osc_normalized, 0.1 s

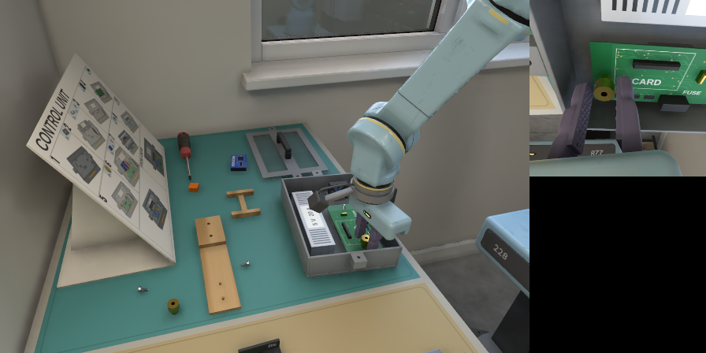R 446 -111 46, 0 0 -100, 17 -99 0, 25. Base. Camera 739 308 495, -21 -80 -57, -97 25 1

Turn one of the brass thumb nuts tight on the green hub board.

[0.013, 0.010, -0.001, 0.000, -0.001, 0.327, 0.32, 0.000, 0.000, 0.000]
